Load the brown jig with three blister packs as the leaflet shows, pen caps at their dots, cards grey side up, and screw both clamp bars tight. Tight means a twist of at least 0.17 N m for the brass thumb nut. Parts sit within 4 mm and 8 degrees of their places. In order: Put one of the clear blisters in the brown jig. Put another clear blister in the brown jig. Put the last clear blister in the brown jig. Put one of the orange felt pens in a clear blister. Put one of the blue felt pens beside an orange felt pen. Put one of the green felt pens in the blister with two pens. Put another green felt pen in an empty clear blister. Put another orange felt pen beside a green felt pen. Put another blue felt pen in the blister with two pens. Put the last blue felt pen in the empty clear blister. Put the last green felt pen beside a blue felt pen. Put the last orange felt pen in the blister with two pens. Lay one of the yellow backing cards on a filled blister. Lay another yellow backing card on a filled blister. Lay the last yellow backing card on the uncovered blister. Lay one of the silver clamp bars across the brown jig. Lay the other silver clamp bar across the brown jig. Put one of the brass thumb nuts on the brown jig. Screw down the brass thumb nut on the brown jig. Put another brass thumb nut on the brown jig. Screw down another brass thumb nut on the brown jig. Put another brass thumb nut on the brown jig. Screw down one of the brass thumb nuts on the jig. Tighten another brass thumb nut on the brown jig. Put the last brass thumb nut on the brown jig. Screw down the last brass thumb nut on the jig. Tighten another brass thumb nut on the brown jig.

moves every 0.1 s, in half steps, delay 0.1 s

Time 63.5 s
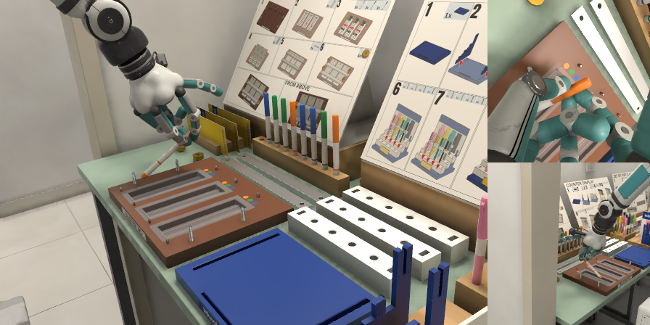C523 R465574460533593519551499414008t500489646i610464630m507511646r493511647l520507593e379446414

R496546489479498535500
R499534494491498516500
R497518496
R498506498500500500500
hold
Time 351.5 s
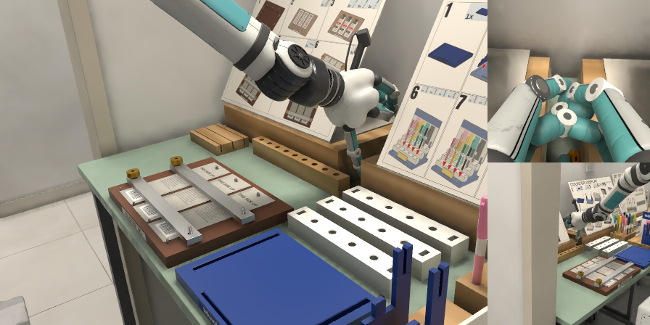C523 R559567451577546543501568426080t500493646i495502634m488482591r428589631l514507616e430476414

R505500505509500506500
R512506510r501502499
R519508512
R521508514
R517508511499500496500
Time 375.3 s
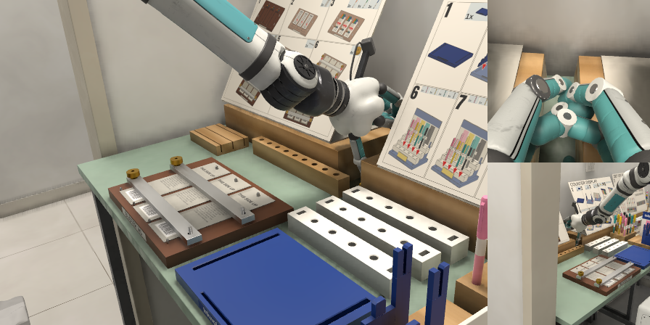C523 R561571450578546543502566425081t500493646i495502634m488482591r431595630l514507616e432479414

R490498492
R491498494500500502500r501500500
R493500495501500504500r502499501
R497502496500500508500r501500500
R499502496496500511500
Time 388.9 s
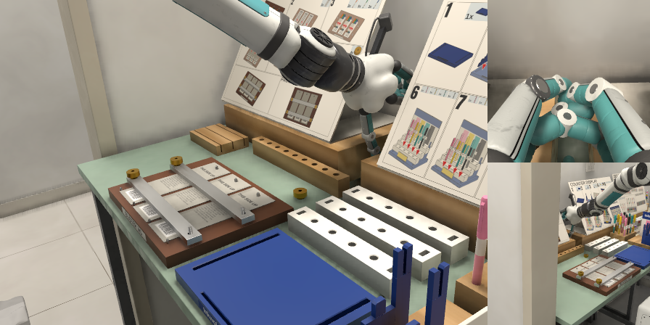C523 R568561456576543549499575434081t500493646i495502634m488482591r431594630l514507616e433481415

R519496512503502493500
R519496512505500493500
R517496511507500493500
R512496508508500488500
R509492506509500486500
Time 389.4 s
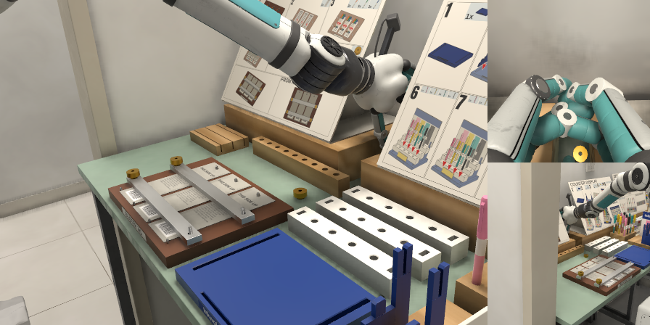C523 R573561460579536550503578438081t500493646i495502634m488482591r431594630l514507616e437486416

R507494505511502483500
R507492503511502483500
hold
R500496500503500495500
hold
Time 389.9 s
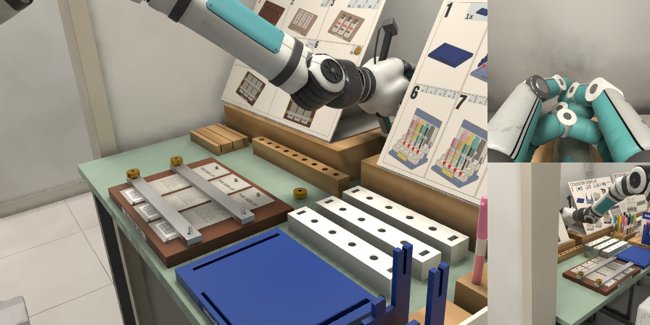C523 R575560461582524552512582444081t500493646i495502634m488482591r431594630l514507616e439489417

hold
R502502500499500494500
R506506499496500489500
R506508501493500485500
R502508502493500485500
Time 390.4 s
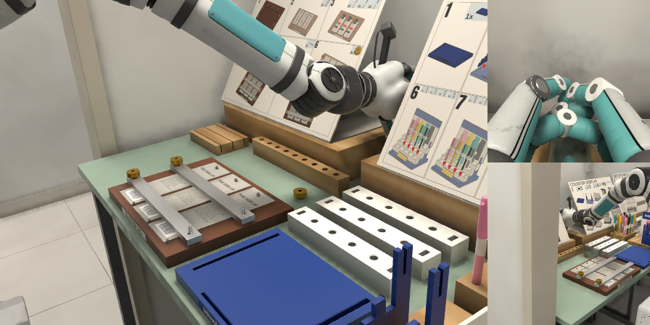C523 R576561461584520551517580442081t500493646i495502634m488482591r431594630l514507616e440491417

R500512500496500491500
R500518498
R500520498
R498518498
R496510499498500500500
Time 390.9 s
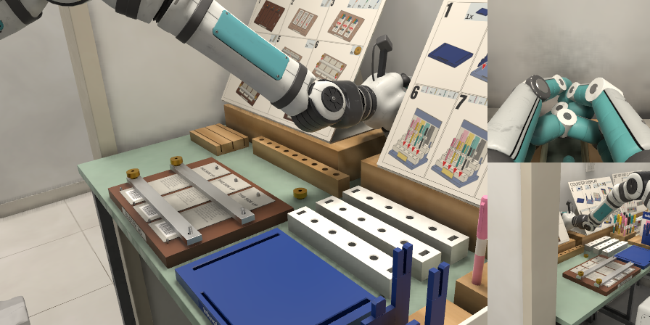C523 R577565461585516551521577440081t500493646i495502634m488482591r431594630l514507616e442495417

R495504497496500503500
R495498497497500505500
R493500497497502507500
R493500497495502507500r499501499
R495498497495500507500
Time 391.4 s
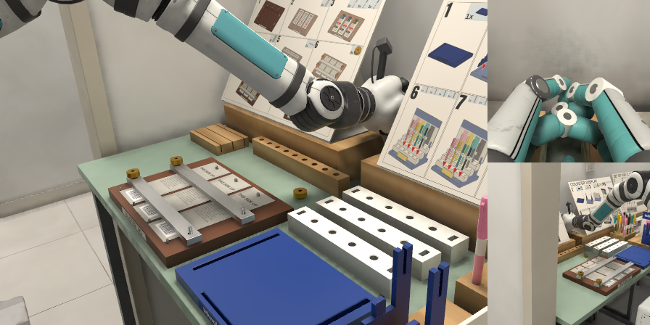C523 R576567461584521550518576438081t500493646i495502634m488482591r432594630l514507616e441494417

R495500497495500507500r499502499
R495502495493500507500
R493502497491500508500r501500500
R493502497493500507500r501499501
R493502497493500507500r501499501
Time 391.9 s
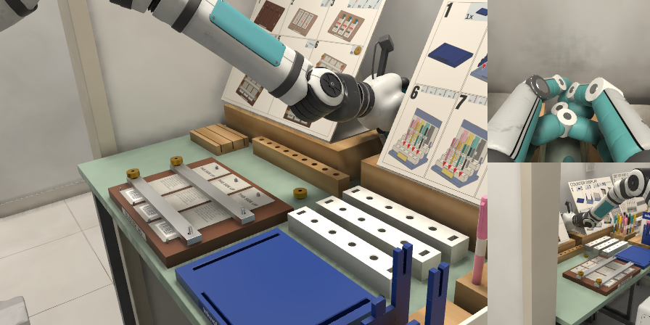C523 R575568460583529548513574433081t500493646i495502634m488482591r431595630l514507616e440492417

R493502495494502509500r501499501
R493502495493502507500r501499501
R491504494493500507500
R488502492493500507500
R485500489r499501499
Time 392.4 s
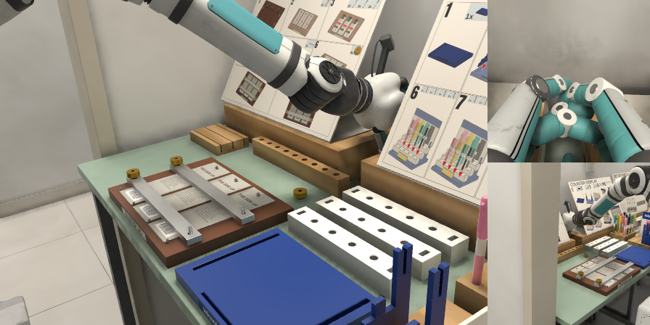C523 R573570459580538546507571429079t500493646i495502634m488482591r433592632l514507616e439490417

R483498489496500503500r499501498
R483500489497500505500r499502498
R483500489
R482500490498500502500r498504497
R482500490497500505500r498504497
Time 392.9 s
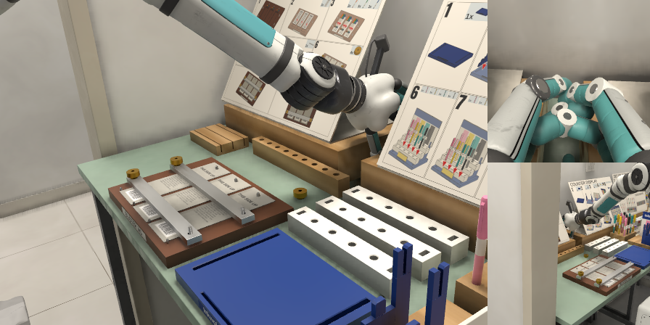C523 R569570456579542544504569428080t500493646i495502634m488482591r432593631l514507616e437486416

R484500491497500505500r498504497
R484500491499500504500
R482502490498500502500r499500499
R481502488498500502500
R482500490r498500499
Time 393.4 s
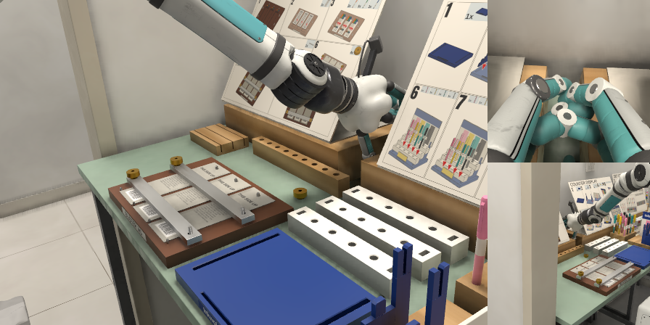C523 R565571453578545543502567426080t500493646i495502634m488482591r432594631l514507616e435482415

R489494494500500502500r500498500
R498488498
R502486502502500502500r501499500
R500484502504500501500r499503498
R493484497509500504500
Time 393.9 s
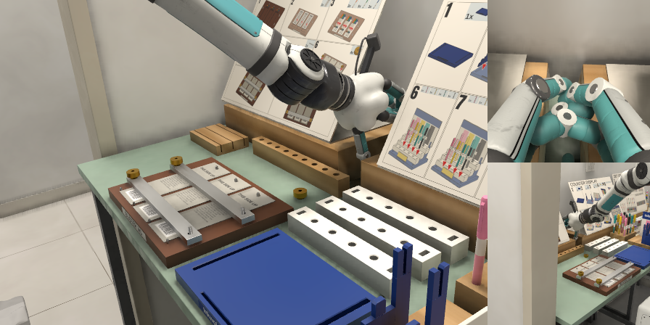C523 R564569453577546544501568427079t500493646i495502634m488482591r432591632l514507616e433480415

R485484495512500508500
R482486491514500507500
R482488493512500508500
R489492496507500505500
hold
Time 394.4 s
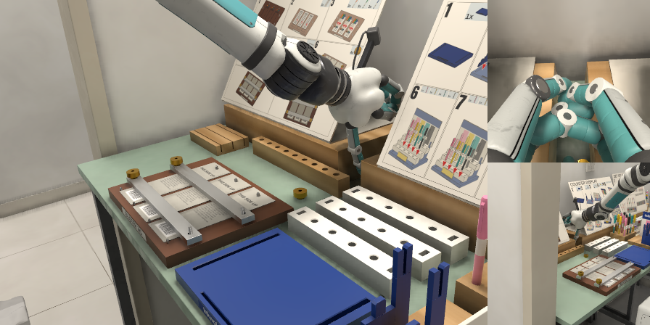C523 R560566452574546548496575434081t500493646i495502634m488482590r431595629l514507616e431478413

hold
hold
R495508497
R491518496
R491522496
R491520496498500498500
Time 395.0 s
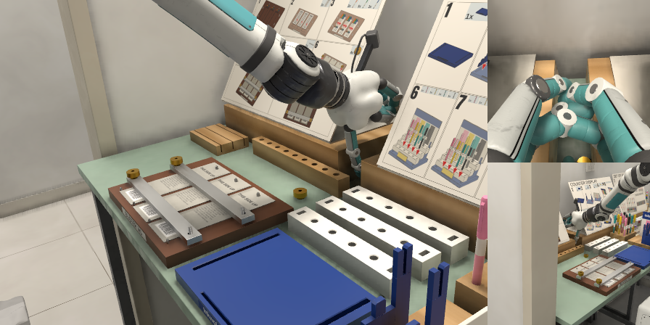C523 R560568451574546549496575434081t500493646i495502634m488482590r431595630l514507616e432478413

R495512497
R498504498495500497500
R500500498495500497500
R498500498495500497500r501501500
R500500498495500497500r501501500
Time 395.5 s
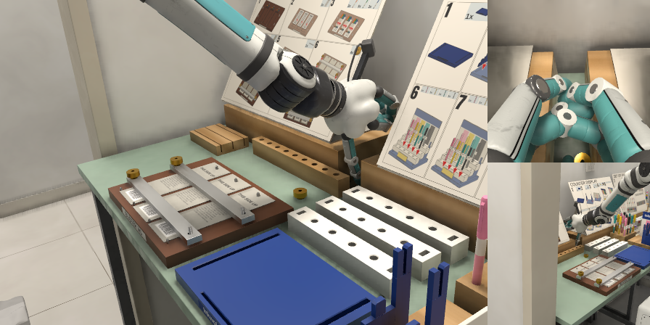C523 R559571451575546547497573432081t500493646i495502634m488482590r431594630l514507616e432479413

R500500498495500497500r502502500
R500498498r503502500
R500494498r504502500
R500492498r505502501
R500488498r506501501
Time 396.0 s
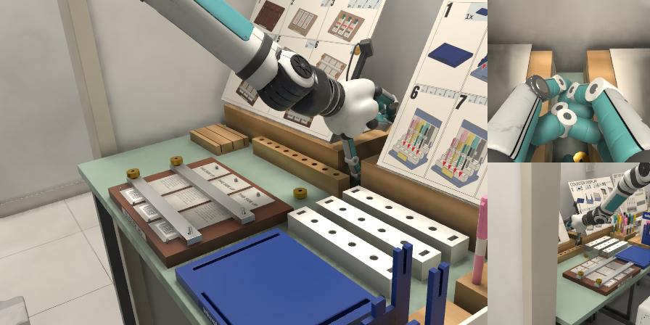C523 R559571451576547546497572430080t500493646i495502634m488482590r432594631l514507616e432478413

R499488496r505501501
R501488496
R501490496497498496500r501502500
R502490498r499503498
R502490498r498503497
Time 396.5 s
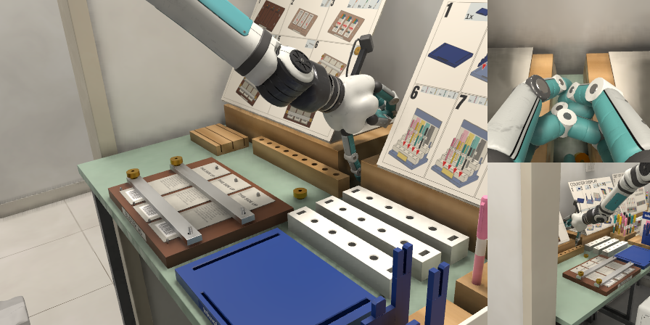C523 R559569451576547546497572431080t500493646i495502634m488482590r433594631l514507616e431477413

R502490498r498502498
Rr499500500
Rr501500501
R500500498502500500500r503498503
R500502500r504500502
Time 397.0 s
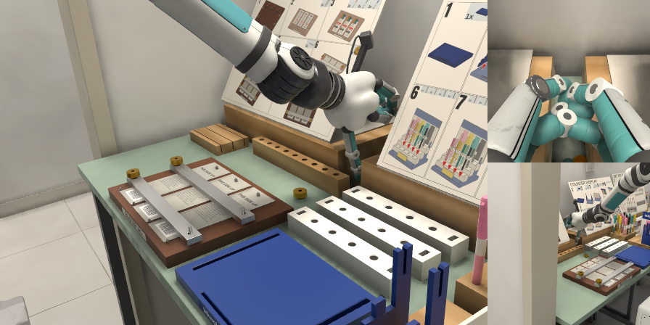C523 R559568451576546546498571430083t500493646i495502634m488482590r429596628l514507616e431477413

R500502500r505501501
R498502500500498500500r504501501
R498504498r504500501
R500504498r504499502
R500502498r502499501
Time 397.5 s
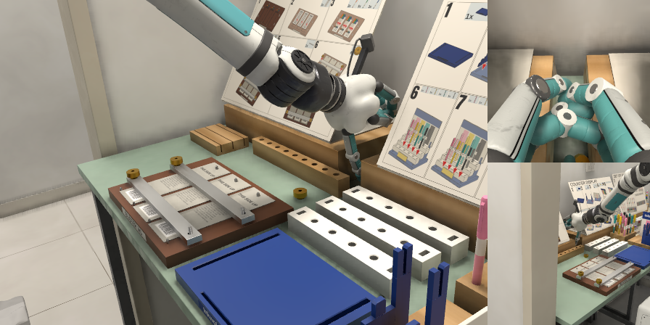C523 R559569451576546546498573431080t500493646i495502634m488482590r433594631l514507616e431478413

R500500498498500498500r500500499
Rr497501498
R500496498497498496500r496503497
R500494498
R498494498498500498500r498504497
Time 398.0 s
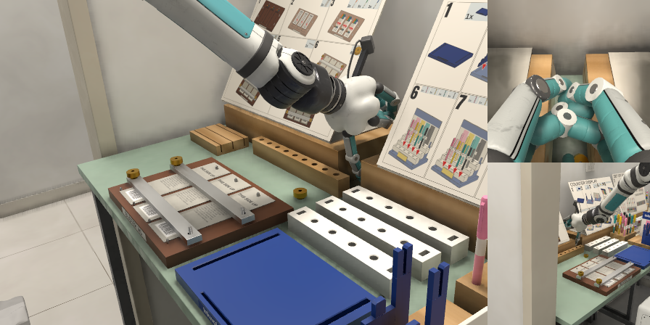C523 R559570451576546546498572431080t500493646i495502634m488482590r431592631l514507616e432478413

R498492498498500498500r500505497
R498492498496500499500r503505498
R500494498495500497500r506502501
Rr508503502
R501496496495498497500r509502503
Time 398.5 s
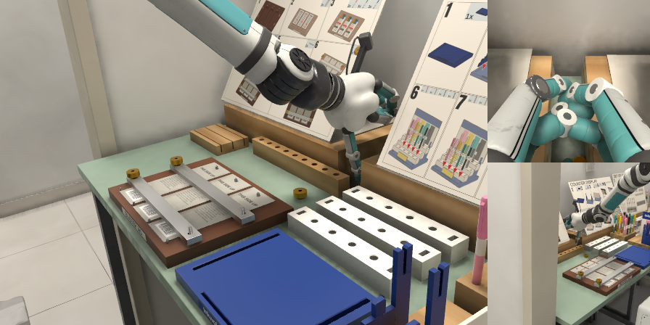C523 R559568451577546545499571429083t500493646i495502634m488482590r429596627l514507616e431477414

R501494494493498495500r510502503
Rr509503502
R503496493493498495500
Rr509502502
Rr509503502
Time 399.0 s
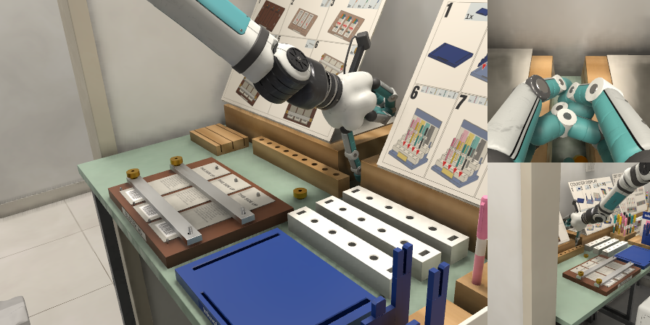C523 R559568451577547543498570428083t500493646i495502634m488482590r430596628l514507616e430477414

R504496491495496495500r509502502
Rr510501503
Rr510502503
Rr510502503
hold
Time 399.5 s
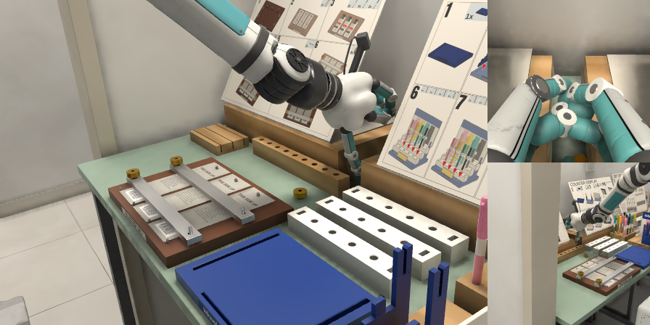C523 R559568451577546543498570428081t500493646i495502634m488482590r431594630l514507616e430477414

Rr509503502
Rr509503501
hold
Rr507505499
Rr503509496
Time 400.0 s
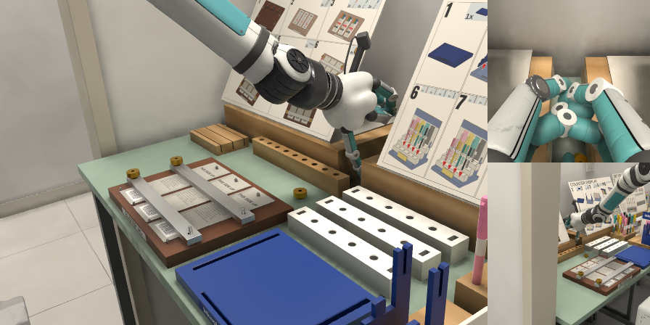C523 R559568451578546543499570428078t500493646i495502634m488482590r435591633l514507616e431477414

Rr502509496
Rr501509495
Rr499510493
Rr498510493
Rr499510493
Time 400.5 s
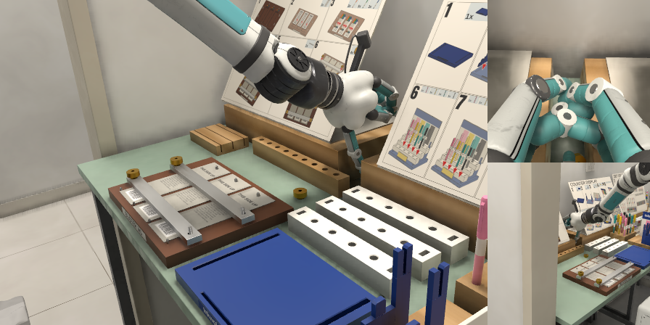C523 R559568451578546543499569428078t500493646i495502634m488482590r434591634l514507616e430477414

Rr500510493
Rr502509495
Rr505508496
R498502492496498499500r506507497
R498502492498498502500r505509496
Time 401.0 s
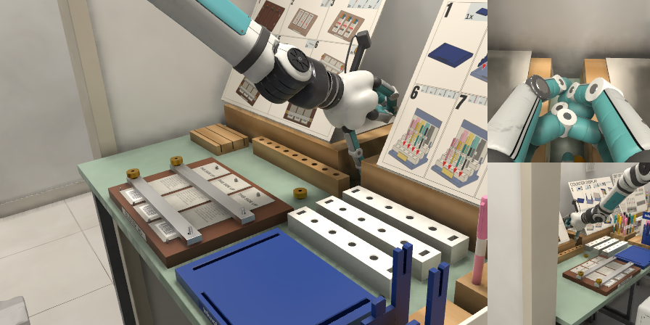C523 R559568451578545544500569428079t500493646i495502634m488482590r432591633l514507616e431477414

R498502492502496502500r507506498
R498504492502496502500r505505498
R498504492500498502500r503504498
R499502496500498502500r499504497
R499502496r495505495
